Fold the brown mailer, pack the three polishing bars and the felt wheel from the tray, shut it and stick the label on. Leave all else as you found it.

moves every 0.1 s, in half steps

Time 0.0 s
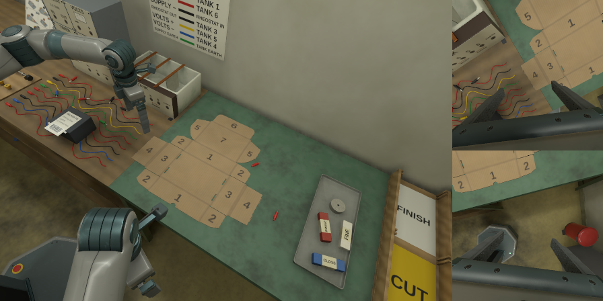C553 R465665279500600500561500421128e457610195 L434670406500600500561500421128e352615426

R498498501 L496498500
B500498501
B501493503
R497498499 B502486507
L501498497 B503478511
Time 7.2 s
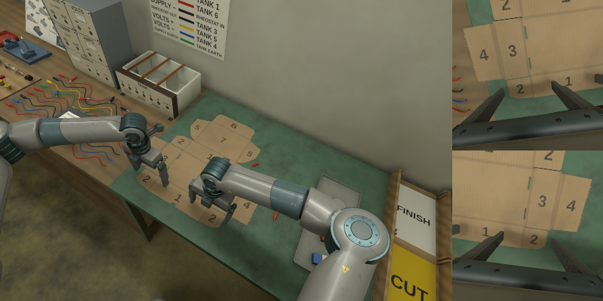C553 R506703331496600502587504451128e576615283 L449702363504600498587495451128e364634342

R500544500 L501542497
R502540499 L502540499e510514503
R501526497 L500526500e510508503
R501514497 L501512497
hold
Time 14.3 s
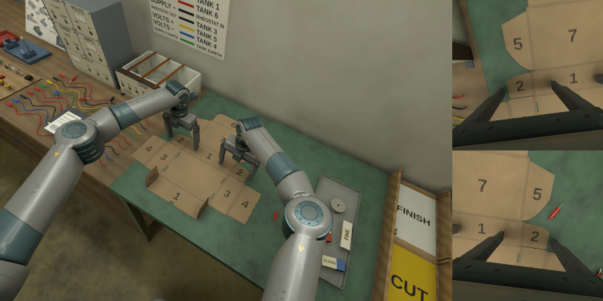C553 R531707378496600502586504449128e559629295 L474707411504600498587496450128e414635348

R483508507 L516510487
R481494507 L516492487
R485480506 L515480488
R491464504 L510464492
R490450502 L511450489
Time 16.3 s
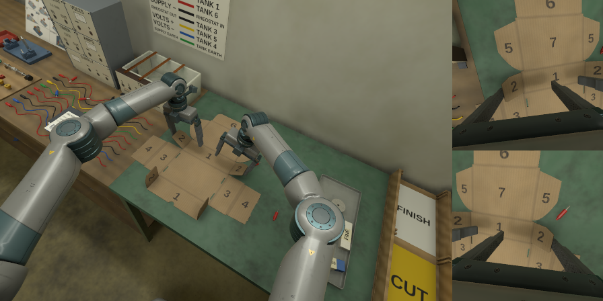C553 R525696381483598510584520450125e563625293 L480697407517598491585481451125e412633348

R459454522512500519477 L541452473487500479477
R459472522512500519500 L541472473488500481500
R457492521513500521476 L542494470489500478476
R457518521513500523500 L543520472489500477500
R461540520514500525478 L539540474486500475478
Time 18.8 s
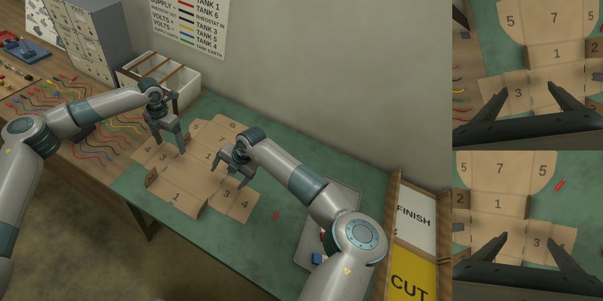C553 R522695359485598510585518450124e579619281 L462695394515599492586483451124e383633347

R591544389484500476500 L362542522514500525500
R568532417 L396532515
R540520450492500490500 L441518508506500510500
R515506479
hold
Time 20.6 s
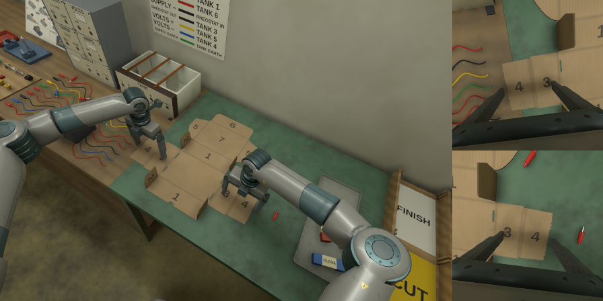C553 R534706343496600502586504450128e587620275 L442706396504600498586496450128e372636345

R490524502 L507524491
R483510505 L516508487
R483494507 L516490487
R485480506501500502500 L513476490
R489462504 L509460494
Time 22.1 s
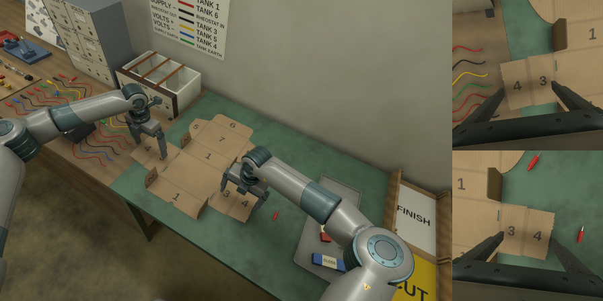C553 R533704343495600503587506450128e587619275 L443704395506600496586493450128e372634345

R491526504499500496500 L510526492504500505500
R485484506 L513484490
R490458502499500498484 L508458493501500504484
R490448502 L510446492
R481446505502500506475 L520446486499502496480
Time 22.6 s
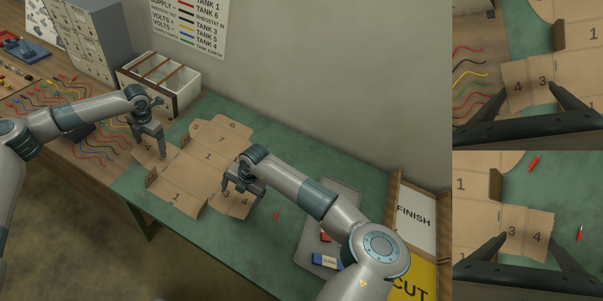C553 R533700344498600502587502450105e585618276 L443700395502600498587497450104e373634345

R478454509502500506500 L522454485498502494500
R469464514505498507480 L529468482495502493481
R469488514500500500500 L529490482499500498500
R470510516497500493484 L531510481503500507483e531498507
R461528520494500491500 L541528473506500509500e539506511
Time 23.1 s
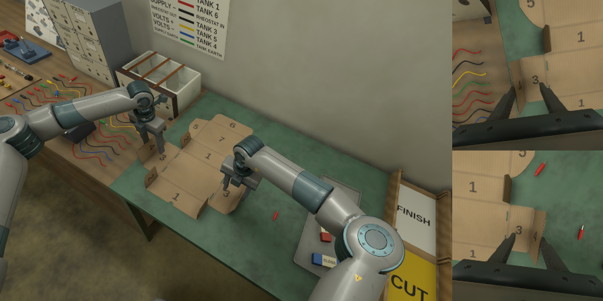C553 R527696347499600501587502450065e581615279 L448696392502600499587498450064e375631346

R450538526498500494500 L550538468e540514508
R445544528501500502500 L557542465499500498500e538522509
R445540528505500507500 L555540465495500493500
R457530521 L543528472
L526518483
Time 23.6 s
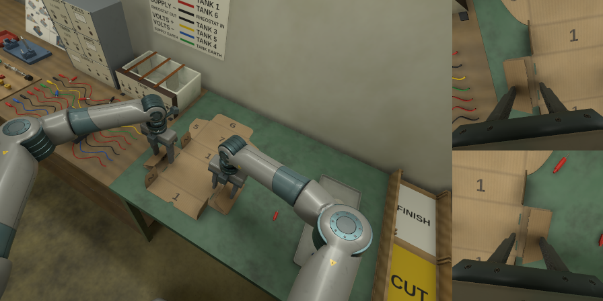C553 R518704352498600501587502450065e573620286 L458704387502600498587498450065e381634347

hold
hold
hold
hold
R498476501501500504500 L503476497499500498500
R498458501501500504528 L501456497499500496529
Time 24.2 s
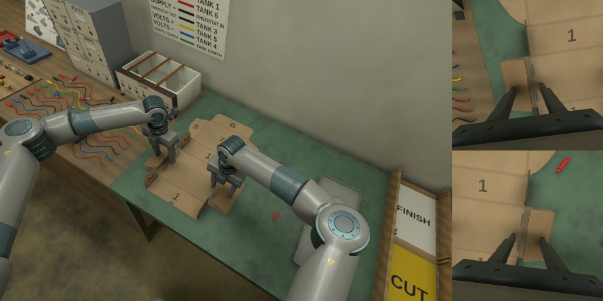C553 R517704353497600502587503450065e572620287 L459704386502600498587497450064e382635347

R506456498 L496454501
R514476492503498501540 L487474505499500498540
R516516492500498500540 L487516505500500500529
R510552494500500500540e501530504 L491552504500500500513
R505562496500500500523e497536508 L497562499
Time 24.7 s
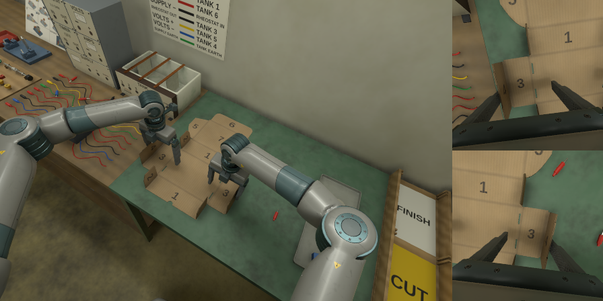C553 R519702352496600502587504451121e574620285 L457702387504600498587495450128e380634347

R497550499e491526510 L501550497
R492528501e487518511 L508526493
R486508503 L513508489
R485492506 L513490490
R487476505 L512474493
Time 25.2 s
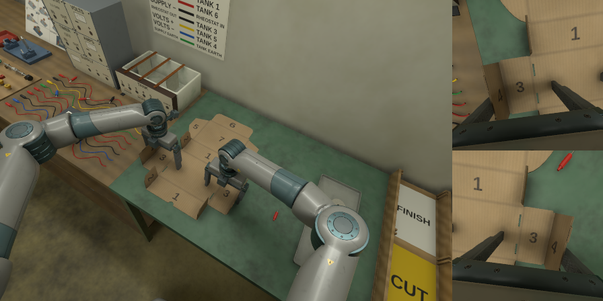C553 R518708353497600502587503451128e572622287 L458708386504600498587496450128e381637347

R487454505503500507500 L512452493499500496500
R483434507506500510500 L517436489494500491500
R476424510508500516500 L525424482492500484500e501474502
R468422512513500521500 L532422479489500478500
R462424519514500525500 L540424476486500475500
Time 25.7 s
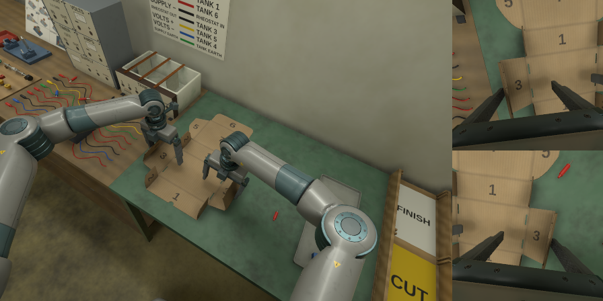C553 R515697354491599505587510451128e574618285 L461697385509599494586489451128e380633347

R464430517514500525500 L536432477486500475500
R496450500508500514500 L505450496493500488500
R532464479500500500500 L468464517500500500500
R545442472494500491500 L457442521506500509500
R532414479494500490500e494442491 L469414514506500510500e508448499
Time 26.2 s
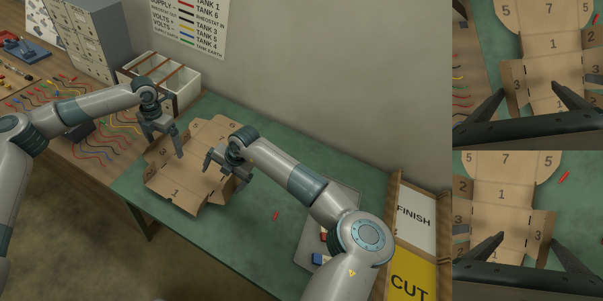C553 R515687354485598509586518451128e579615281 L461687385516598490585482451128e378630346

R515418488 L485418506506500509500
R506448493498500494500
hold
hold
hold
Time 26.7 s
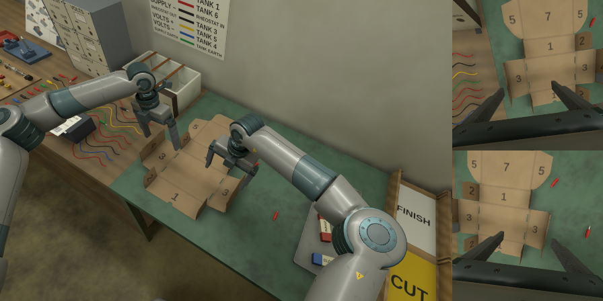C553 R517677353488599507586514451128e577607280 L459677387512599493586486451128e379623346

L500496496
hold
hold
L500496496
hold
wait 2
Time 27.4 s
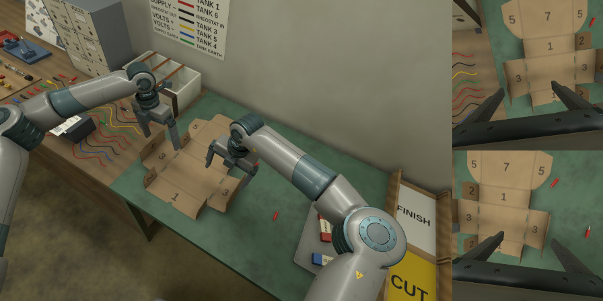C553 R517677353488599507586514451128e577607281 L459677386512599493586486451128e379623346

R488500507494534507476 L495500481508534499500
R474500517489568515500 L488502464514568499500
R463500525484596519500 L482504449519594499500
R459500527483608522500 L481504445522604500500e461504489
R457500528483612522500e474496517 L480504443522606500500
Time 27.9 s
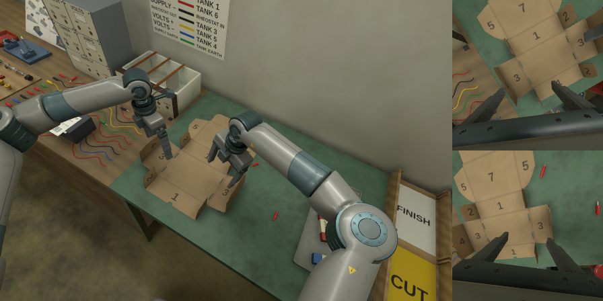C553 R512677357483598506556515419104e574608283 L456677380511599497558491419128e374624345

R460500529483612522500e476496516 L480504443523608499500
R458502530483612522500 L482504443523608499500
R458508530483612522500 L482506443522608500500
R457522528484604519500 L482512445522606500500
R458538530486594519500 L485524450519600499500
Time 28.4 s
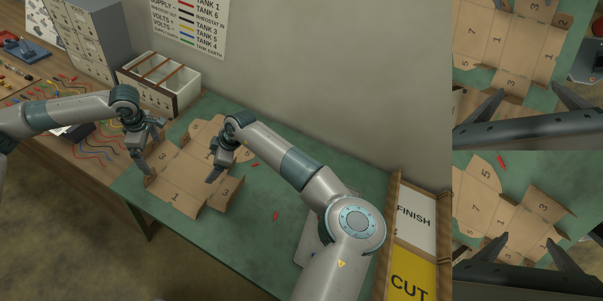C553 R504679363475596511481507402104e570607286 L452679369512599505487507401128e364625342

R459568527491570514500 L490556463515578500500
R460598524495546509500 L496588478511552500500
R461622520498522505500e466566533 L502616493504528500500
R464632518 L505622502502512499500
R473614513 L505592502
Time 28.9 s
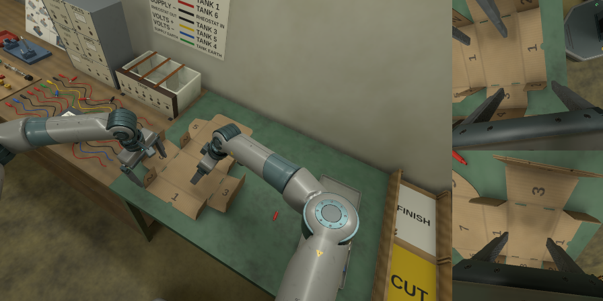C553 R496698368473595515451500413104e564616291 L451696366514599508452514413128e359635340

R481586507 L504548500
R492550501 L505496502
L507464508e516480507
L511446517
L517444526
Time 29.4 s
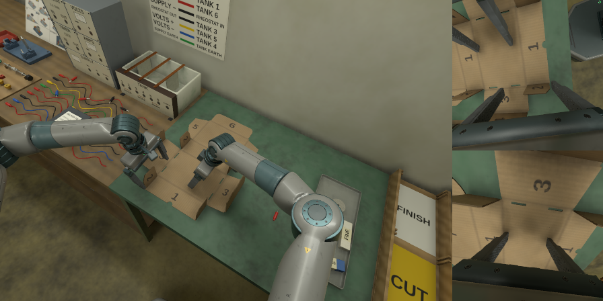C553 R494707370473595516450500413103e562622293 L452698367515599508452514414128e360636341

L520446533
L524448540
L529454547
R498520494 L532462554
L534474560
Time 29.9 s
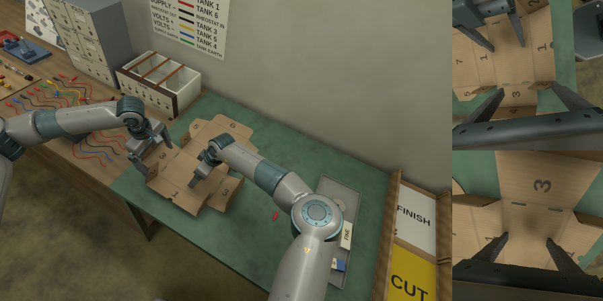C553 R494707370473595516450500413103e561622293 L456688374514599507451513413128e367631343

L535482561
L538492563
L538502564
L538516564
Re496514501 L536526563e552508512
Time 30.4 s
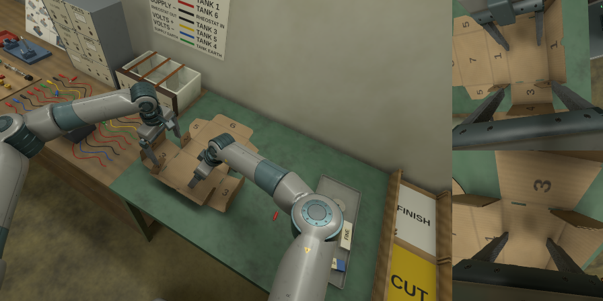C553 R494707370473595516450500413103e561622293 L464686386514599506451512413128e378630346

L525526546
R498518494 L515520526
R498508494
R500490494497498499460
R502452488497498499460
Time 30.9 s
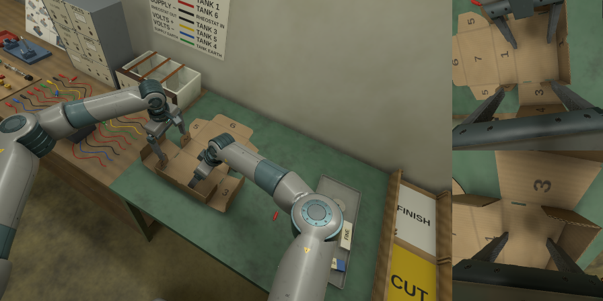C553 R494707370473595516450500413096e561621293 L467688392514599506452512413128e383631347

R506410483500498500460
R509370479502500499487
R505364468
R484396444500500500500
R459440419
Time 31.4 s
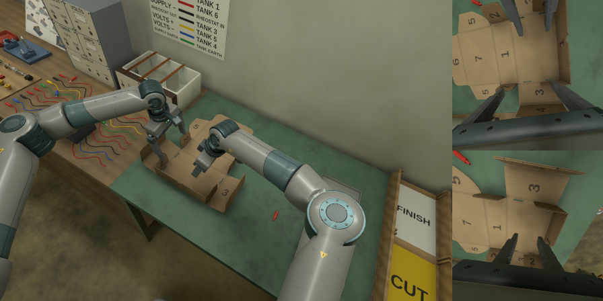C553 R494687365473595516450501413052e565608289 L467688392514599507452513413128e383630347

R442492409
R435530418
R445562447e482516516
R456580476e475534525
R472564494
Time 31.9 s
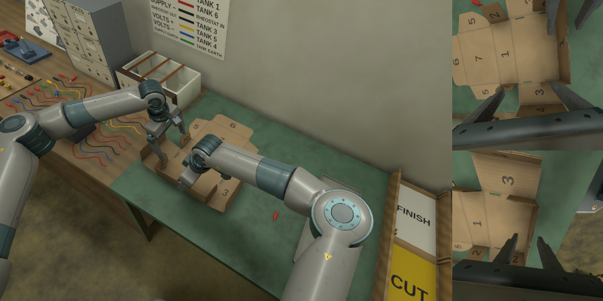C553 R483692352473595516450500413052e564606289 L467688392514599507452513413128e383630347

R487538499498500501460
R496512500500500500460
R499502498500500500460
hold
L499504498
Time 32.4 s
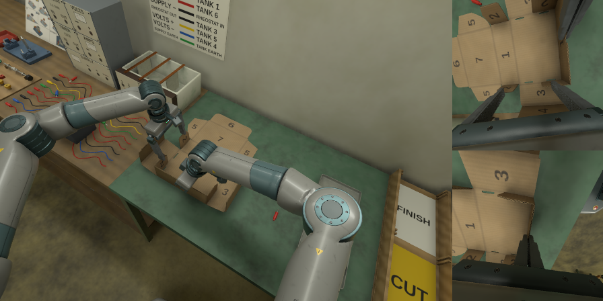C553 R481697352473595515451500413003e563608290 L467689392514599507452513413128e382630347

R501500497
hold
R501508497
R501516497
R501518497
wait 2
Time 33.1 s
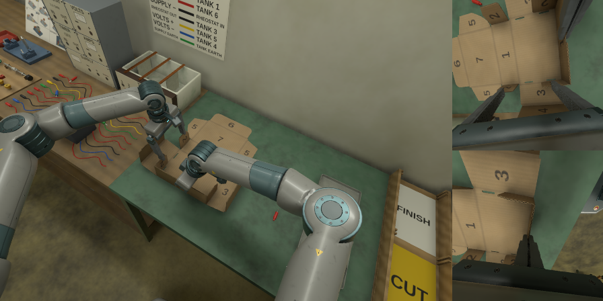C553 R481697352474595516451501413003e562608290 L467689392515599508452514413127e382630347

L515494526493502505500
L530482555486502508500
L541488570481502512500
L537510561477502513500
L528538545478502515500
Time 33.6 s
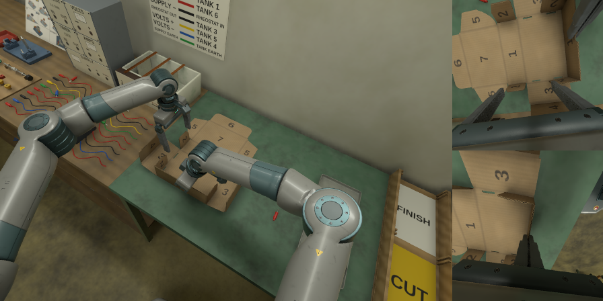C553 R481697352473595516451501413003e563609290 L472688401509600498450502413128e400629349

L514572525477502513500
L502592506477502513500
L494562491485502510500
L490510485
L487464479
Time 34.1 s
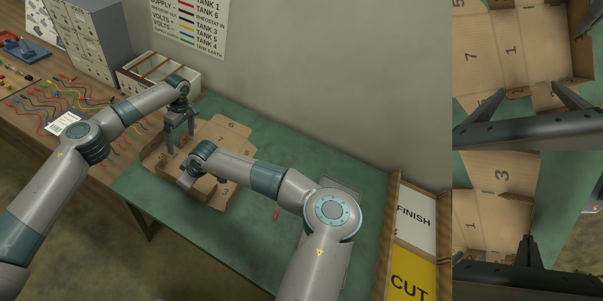C553 R481697352473595516451500413003e563609290 L473700403501599484449487415128e418634348

L483446472
L480446465e453472506
L478450459
L475458454498500501500
L472466451496500501491
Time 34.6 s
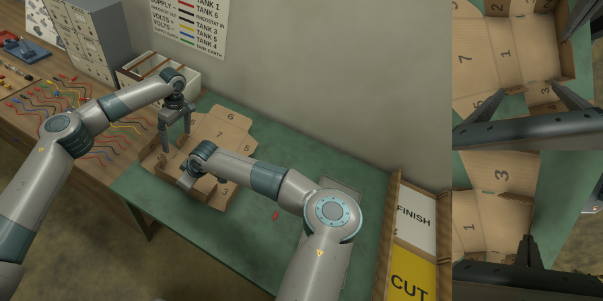C553 R481697352473595515452500412003e563609290 L469690397501599485449488415128e407629349

L471476449
L472484446496500501487
L472496446
L471508449496500501489
L472520451501498497500
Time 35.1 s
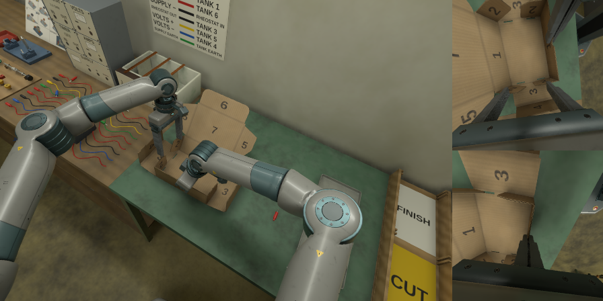C553 R481697352473595515452500413003e563609290 L464686388501599486449488415101e394629349

L476528456509498494488
L482532466510498494500
L489530478510498494487
L496528489509498494500
L500524494507498495500
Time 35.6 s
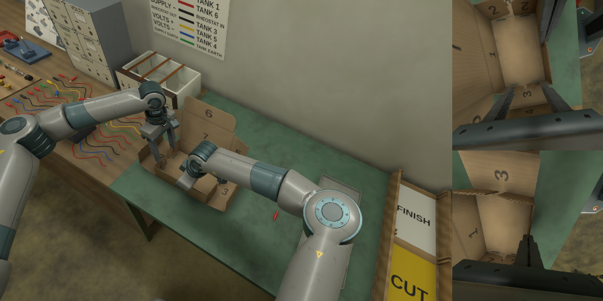C553 R481697352473595516452500413003e563609290 L461690382506600494450498414075e382632347

L499520496503500497500
hold
L500516500
hold
hold
R500516500498502501527
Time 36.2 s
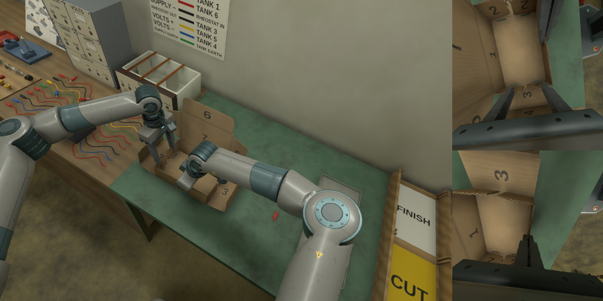C553 R481697352473595516452501413003e563610290 L461691382508600497450502414075e379633347

hold
hold
R501502502
R501474497
R503434497
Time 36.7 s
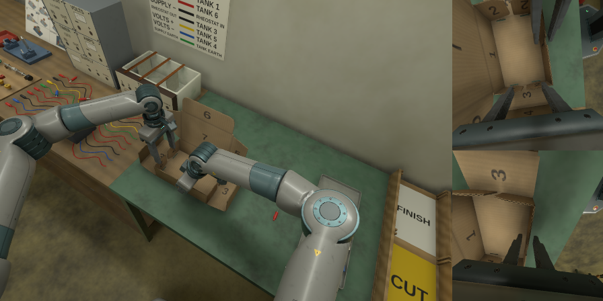C553 R481698352473595515451500413030e563611290 L461691382508600497450501414075e380633347

R518406497506486498500
R543406496516462492500e535456469
R572428491525436488516e558474458
R594452488532414483500
R607470488536404482531
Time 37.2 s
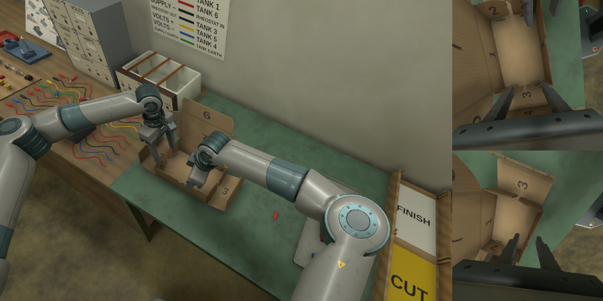C553 R490683351473595518477512403046e571603284 L461691382508600496450501414075e380633347

R613476486538398481500
R613480487539396480520
R613482487539396480500e587532431
R613484487539396480519e582534429
R611484488541396479500e578536426
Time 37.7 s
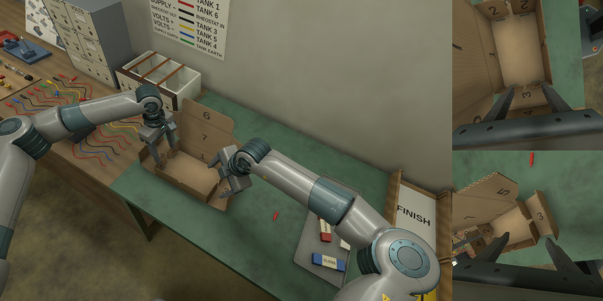C553 R512678348471593524547536419104e589609270 L461691382508600496450501414075e380633347

R591508492540408486520e567554437
R556548499536434499500e556574450
R516588509529460512504
R488612513523482521500
R469602519517492521500
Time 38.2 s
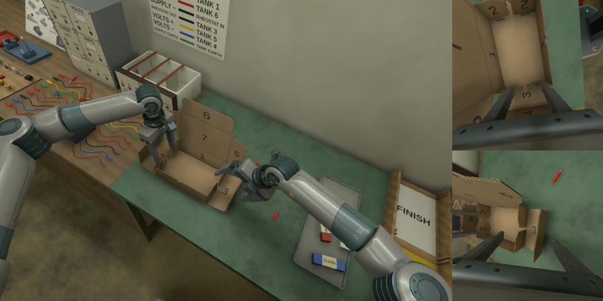C553 R523688349459586530575551457128e600623260 L461691382508600497450501414075e380633347

R458566523510498515500
R450522526
R450484526
R456464524
R459450522501502502500
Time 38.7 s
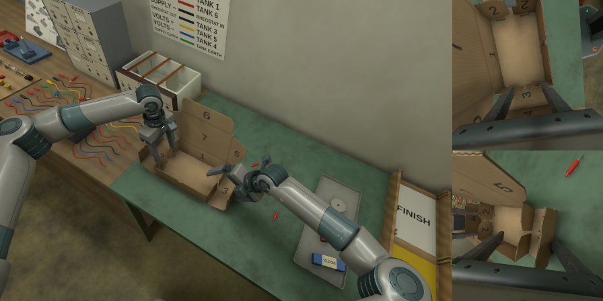C553 R515694353453582534572557461128e598630264 L461691382508600497450501414075e380633347

R461448520503500507495
R461448520509500518500e497500503
R466456518515500528485
R472468515522500541500
R482484509522500539481
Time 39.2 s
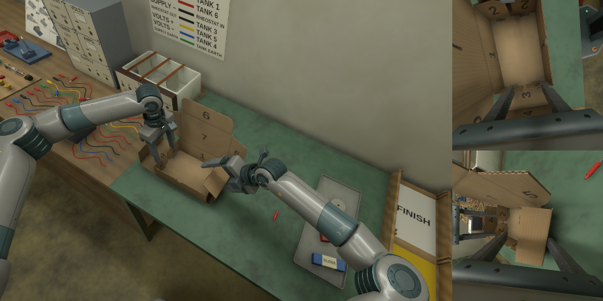C553 R507685357444573539564568465109e597631264 L461691382508600496450501414075e380633347

R496502501514502525500
R507514497506502509481
R510520494499500498500
R509524494492500486480
R505524496482500471500
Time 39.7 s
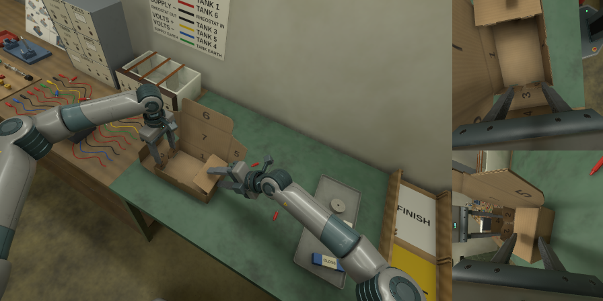C553 R508687357438567542558574468052e600637260 L461691382508600496450501414075e380633347

R497520499476500456496
R498518501470500445500
R498518501468500442495e409402590
R500518500468500440500e398412590
R500516500471500443496e387422590
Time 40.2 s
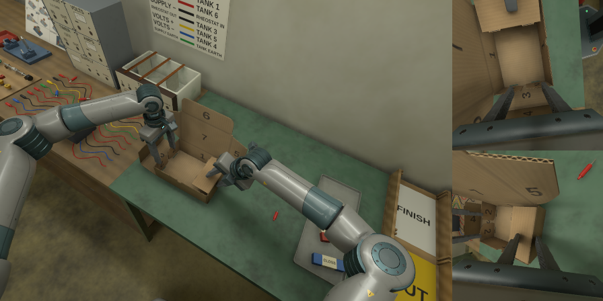C553 R508691357464590527579544457043e587621275 L461691382508600496450501414075e380633347

R498518501472500446500
R496520501474500450504
R494522502475502452500
R494532502479500459507
R496546501487500473500
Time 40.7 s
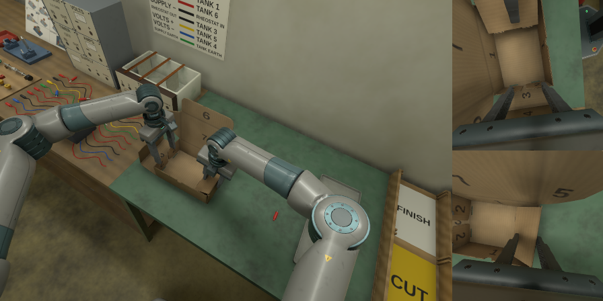C553 R507695357497600509587507452047e565612290 L461691382508600496450501414075e380633347

R502554499
R510554494499500496497
R518542491500500500486
R521526487
R519516488500500500490
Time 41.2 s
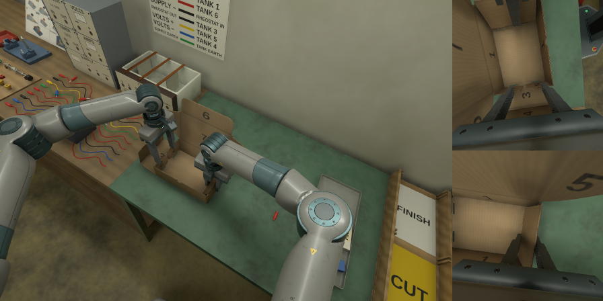C553 R508704357503600506588501452034e563616292 L461691382508600496450500414075e380632347

R519508488500500500466
hold
R507502495500500500500
hold
hold
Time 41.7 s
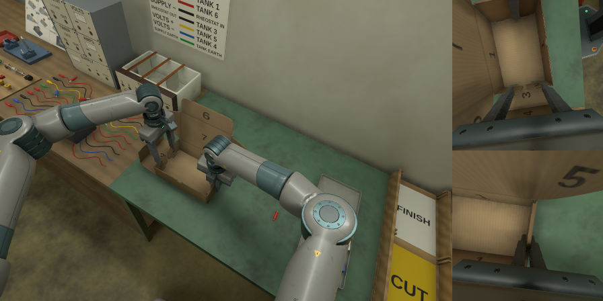C553 R511705355503600506588500452009e565616291 L461691382508600496450500414075e380632347

hold
hold
hold
hold
hold
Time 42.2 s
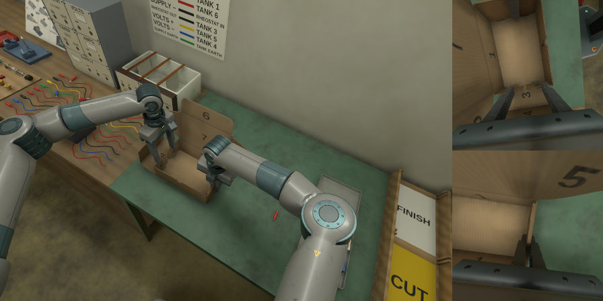C553 R511705355504600506588500452008e564616291 L461691382508600496450500414075e380632347

hold
hold
R502500499501500502510
R502500499501500502506
hold
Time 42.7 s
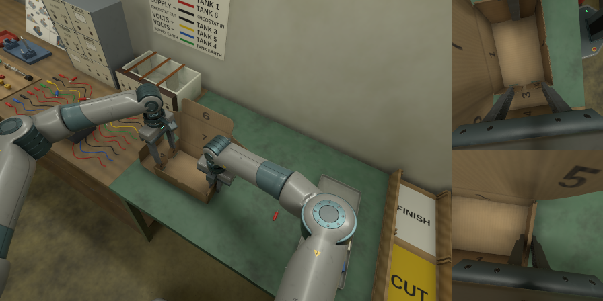C553 R511705355503600506588500452016e565616291 L461691382508600496450500414075e380632347

R502500499
R502486499499502498500
R502452499497502493500
R500428500493500488507
R496432501490500480500
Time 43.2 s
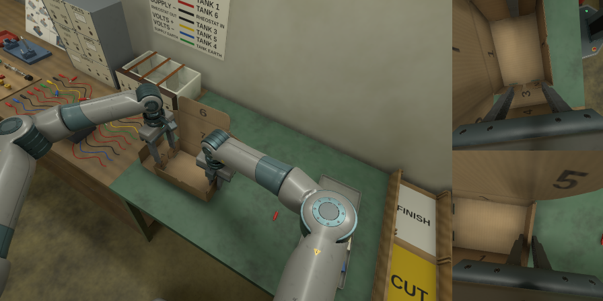C553 R511698356507600504587496452022e563613291 L461691382508600496450500414075e380632347

R494456502485492474512
R500474506482472466500
R506484510479454463508
R512484515478440461500e407490530
R511484517481434462506
